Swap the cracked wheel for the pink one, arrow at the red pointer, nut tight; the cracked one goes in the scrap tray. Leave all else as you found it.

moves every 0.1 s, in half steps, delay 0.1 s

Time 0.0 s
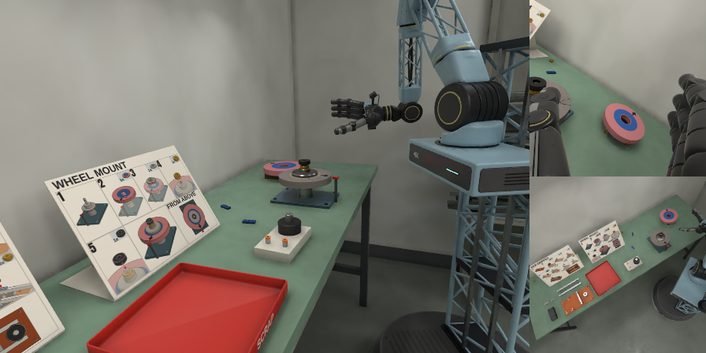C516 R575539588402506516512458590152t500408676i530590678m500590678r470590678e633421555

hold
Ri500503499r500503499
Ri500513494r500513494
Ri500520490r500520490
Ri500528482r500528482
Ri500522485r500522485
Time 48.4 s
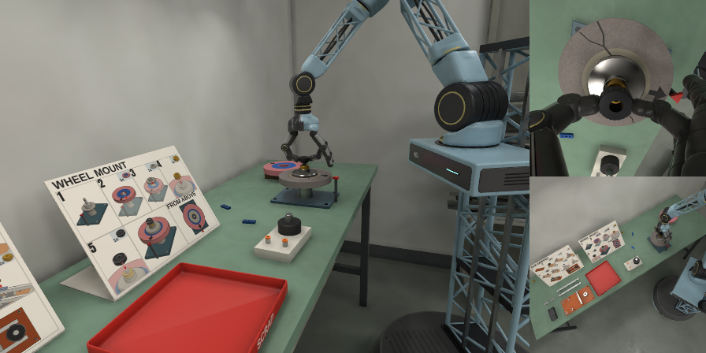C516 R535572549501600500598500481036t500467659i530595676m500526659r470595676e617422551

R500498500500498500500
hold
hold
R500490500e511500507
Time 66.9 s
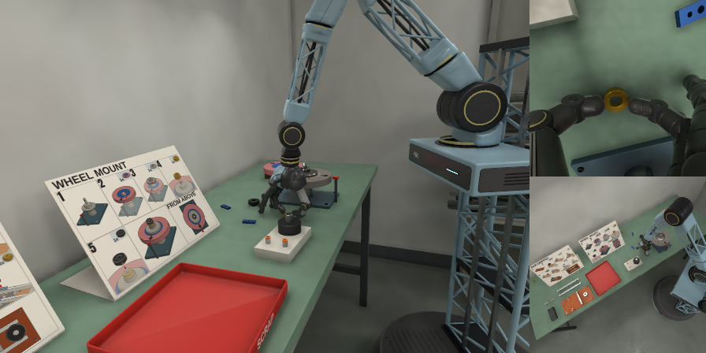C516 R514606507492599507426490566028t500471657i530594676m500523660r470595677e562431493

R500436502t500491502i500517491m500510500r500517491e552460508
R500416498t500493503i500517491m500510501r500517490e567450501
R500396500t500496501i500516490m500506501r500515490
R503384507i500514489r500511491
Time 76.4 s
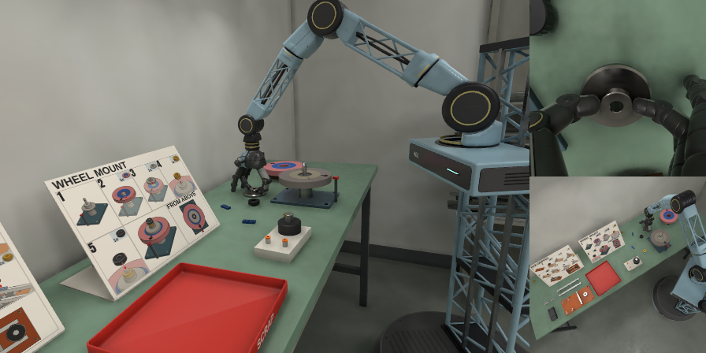C516 R484606575497600502426496567039t500466658i530595676m500529660r470596676e557453537

R498466500t500497502i500519489m500506501r500521487
R498458500498500498500t500501499i500516490m500502501r500517488
R500450500497500495500i500513490r500513490
R500452500497500495500i500510491r500509493
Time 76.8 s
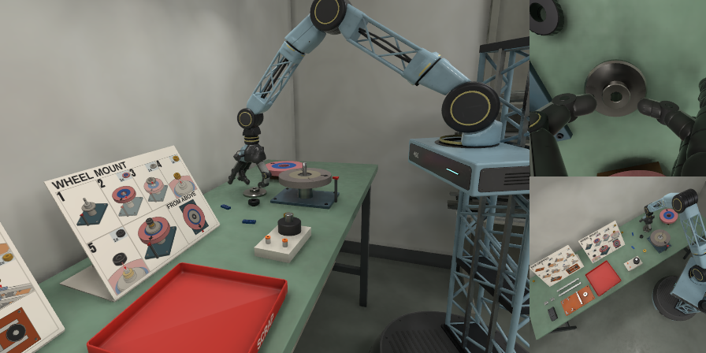C516 R484599575497600502426497567051t500461660i530613666m500536661r470615665e559449535

R500464500i500505495
R500480500498500498500i500505496r500502498
Ri500508493r500502498
R500500500
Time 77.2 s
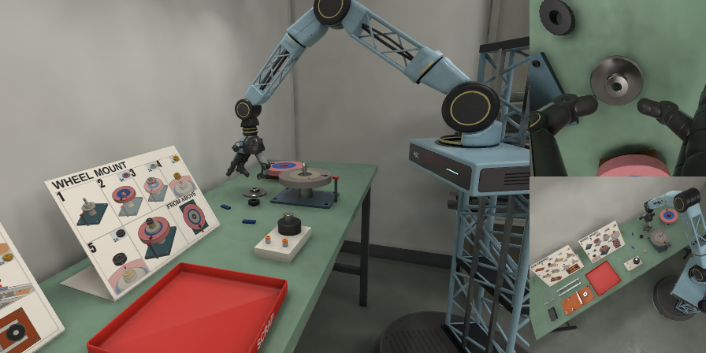C516 R484591575499600500426499567049t500463658i530618663m500535661r470622659e561446534

Ri500504496
Rt500488508i500498502m500494503r500501499
Rt500499509i500489509m500501503
Rt500492508i500487510m500500503
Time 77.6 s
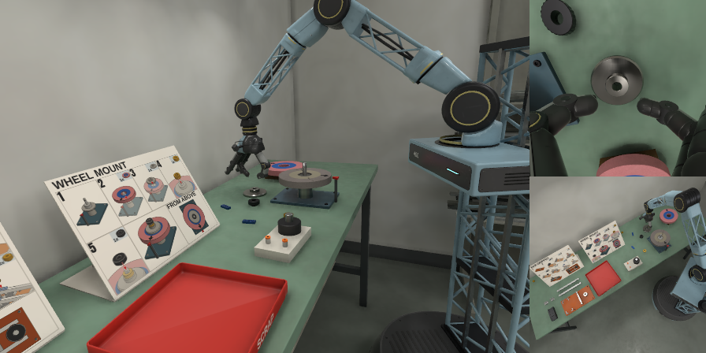C516 R484591575500600500426500567050t500461660i530623659m500535662r470622659e561446534

Rt500484506i500486510m500511503
Rt500479505i500485510m500514503
Rt500480504i500485509m500514502r500502498
Rt500483503i500485508m500514501
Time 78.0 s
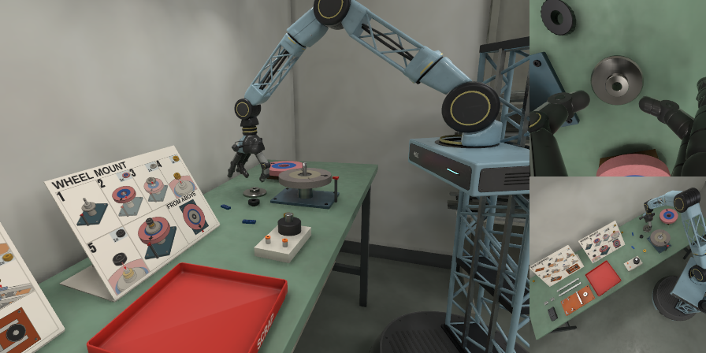C516 R484591575500600500426500567072t500446670i530608670m500541666r470621661e561446534

Rt500487503i500484508m500514501
Ri500484507m500514500
Rt500495501i500484506m500511501
Rt500495501i500483505m500509501
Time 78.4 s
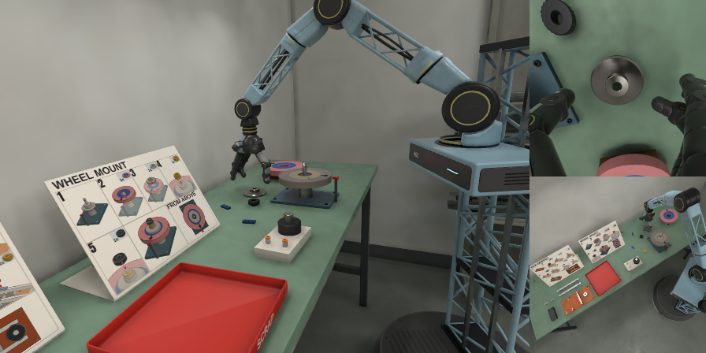C516 R484591575500600500426500567107t500427674i530589680m500558667r470619662e561446534

Rt500494500i500483505m500506501
Rt500494500i500483504m500506501
R500496500t500493499i500483503m500505501
R500478500t500494499i500483502m500505501
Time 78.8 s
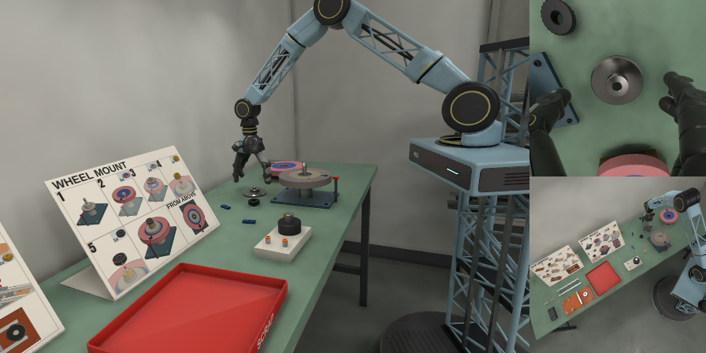C516 R484591575500600500426500567121t500422675i530569686m500567669r470619662e561446534

R500456500t500494499i500483502m500505501
R500436500t500495499i500483501m500505501
R502426500t500495500i500483500m500505501
R502422500498500500500t500495500i500483499m500505501
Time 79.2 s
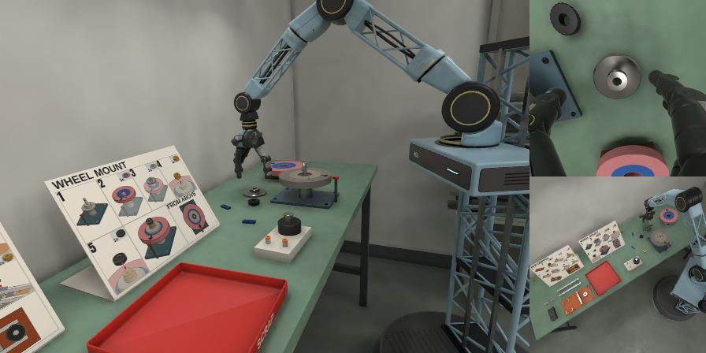C516 R484584575500600500426500567134t500416674i530549689m500573670r470619662e564442533

R505422497496498501500t500495500i500483499m500505501
R514426493491496504500t500494499i500483498m500505501
R527430488486494507500t500494498i500483497m500505500
R545442484477490511500t500493498i500483496m500506500
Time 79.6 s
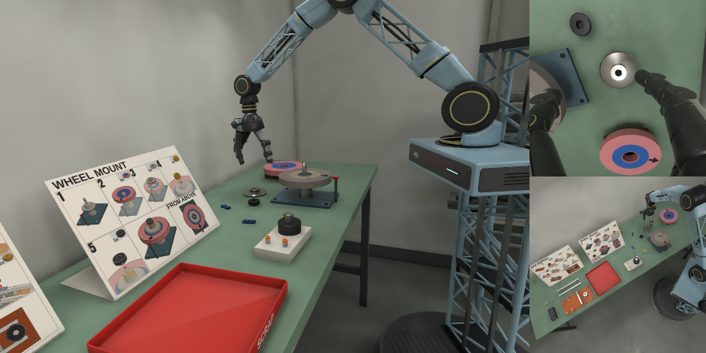C516 R485568574498600498425500566147t500409673i530529688m500580671r470619662e571435531

R555456476468488515500t500493498i500484496m500506500
R564474471463486518500t500494498i500484495m500505500e575474542
R568488470463484520500t500494498i500484494m500505500e569480540
R567498468462484522500t500494497i500485494m500505499
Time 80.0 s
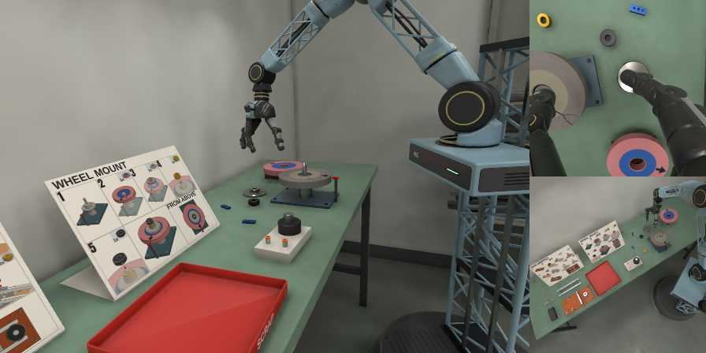C516 R495559569489597479419504559152t500402671i530510683m500587671r470619662e586427536

R566502470462486522500t500494497i500488494m500505499
R568502470462486522500t500494497i500491495m500505499
R569502468464486525500t500495498i500494496m500505500
R569504468463486527500t500495498i500496496m500504500
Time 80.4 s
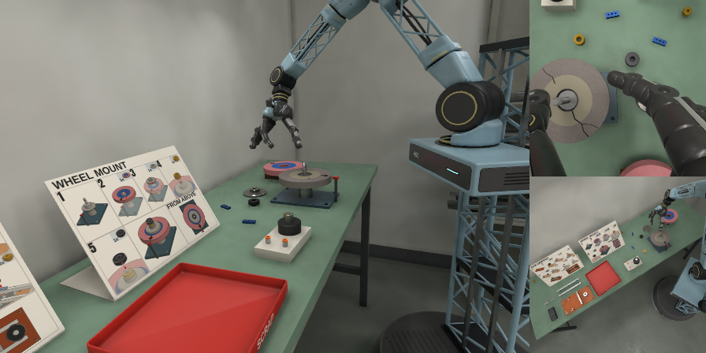C516 R508558562479587455413504549152t500395668i530494676m500592670r470619662e599425546

R569506468463488528500t500495497i500496496m500504499
R569506468463488528500t500494496i500497496m500505499
R569506468463490528500t500493495i500497496m500505498
R566510470463490528500i500497496m500505499
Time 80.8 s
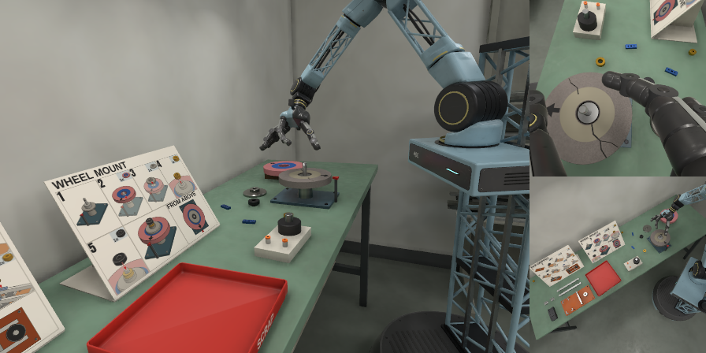C516 R522558555469569434408497540152t500389665i530488671m500598670r470619662e612428557

R563514475465492529500t500496497i500497496m500505499
R556526488463494528500t500497498i500497496m500504499
R549538499463496528500i500497496m500505498
R536552514464496523500t500499500i500497496m500505498
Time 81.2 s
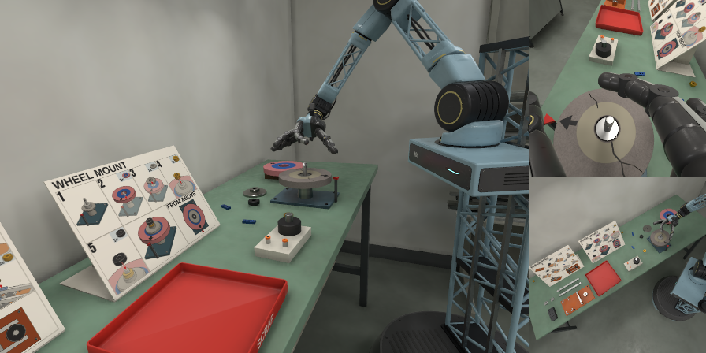C516 R534561550462544419408487537152t500384661i530485666m500605668r470619662e622438573

R521558525469498518500i500497495m500505498
R510554527475500513500i500497495m500505498
R507546524482500508500i500497495m500505498
R503528515491500504500i500498495m500505498
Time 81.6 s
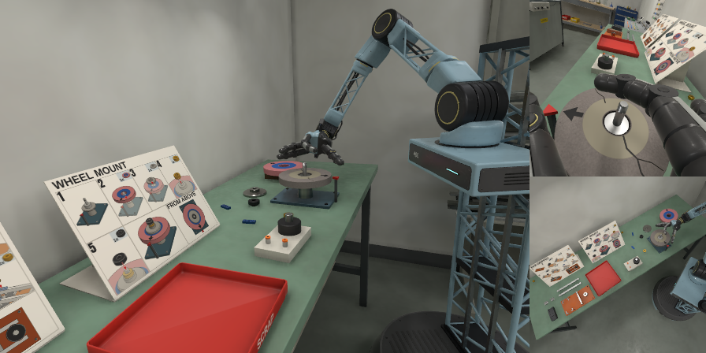C516 R540571554458520411409482538152t500383661i530481660m500610666r470619662e627460591

R499512504496500501500i500498495m500505497
Ri500498495m500506496
Ri500498495m500506496
Ri500498495
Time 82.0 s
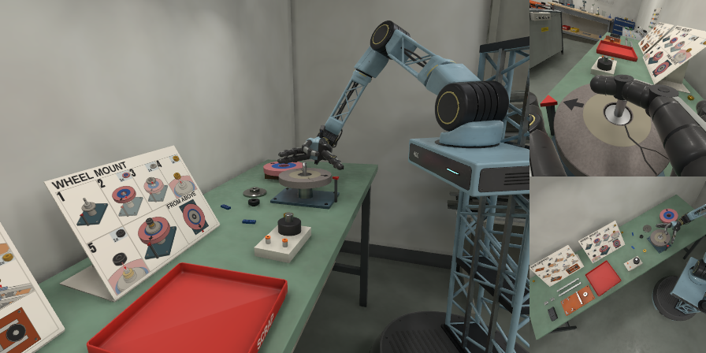C516 R540574556458515410410482539152t500383661i530478654m500617662r470619662e627467595

Ri500498495m500504497
Ri500498495m500505496
Ri500498495
Rt500501500i500499495
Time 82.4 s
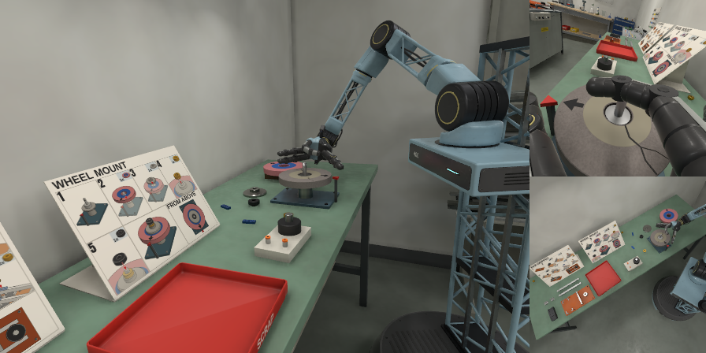C516 R540574556458515411410482539152t500384661i530476647m500624657r470619662e627467594

Ri500499495
Ri500499495
Ri500499495
Rt500501501i500499495
Ri500500495
Ri500500495
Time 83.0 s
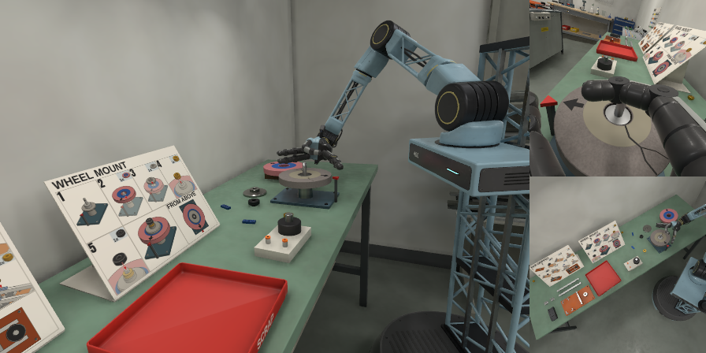C516 R540574556458515411410482539152t500385662i530474637m500626656r470619662e627467594

Ri500500495
Rt500499500i500500495
Ri500500495
Rt500499499i500500495
Ri500500495
Ri500500495
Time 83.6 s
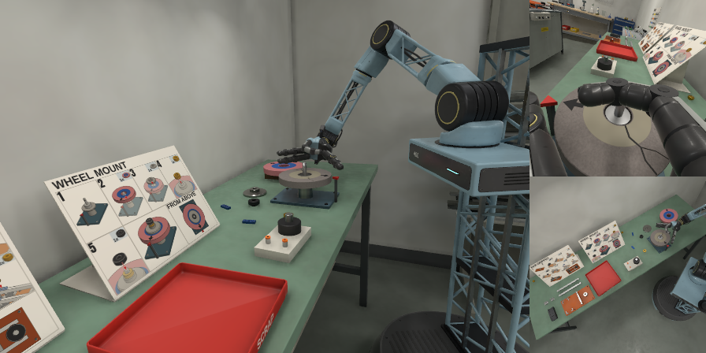C516 R540574556458515411410482539152t500384662i530474629m500626656r470619662e627467594

Ri500500495
R500508502i500501495
R499524506i500501495
R498538510i500501496
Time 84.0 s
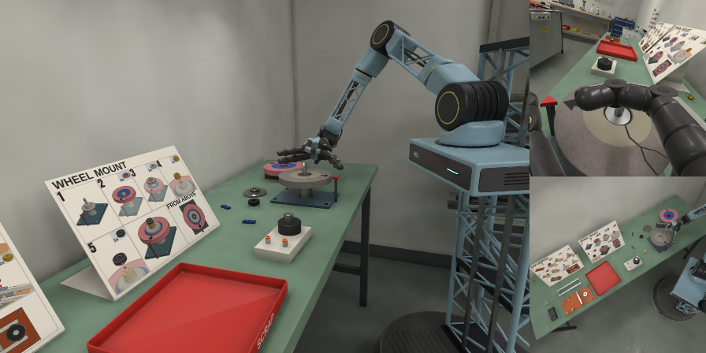C516 R540575556458515411410482539152t500384661i530474623m500626656r470619662e627467595

R498544510
R497546512502500500500
R498548510
R498542510
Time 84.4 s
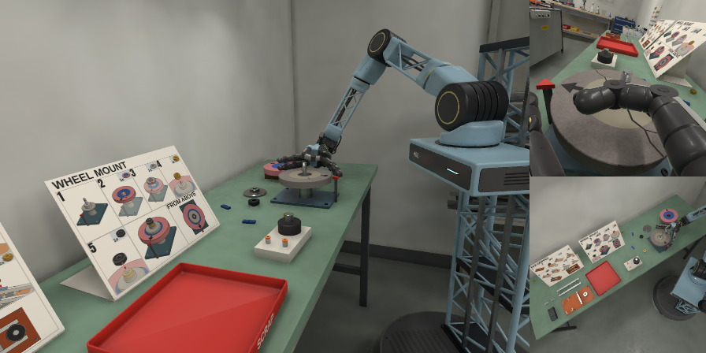C516 R539583558458515410410482539152t500384661i530475619m500626656r470619662e625475598

R498532508
R499522506
R497518503
R498512502
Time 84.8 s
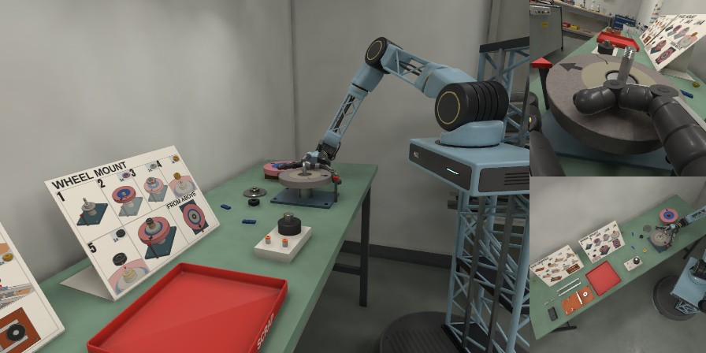C516 R539590560458516410410482539152t500384661i530475619m500626656r470619662e624481600

hold
R500502500
hold
hold
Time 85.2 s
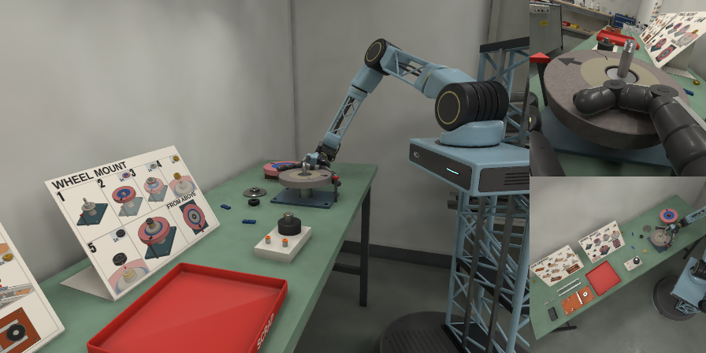C516 R539592560458516411410482539152t500384661i530475619m500626656r470619662e623482601

Rt500521512r500498502
Rr500489508
Rt500520510r500493506
Rt500515506
Rt500513504r500501499
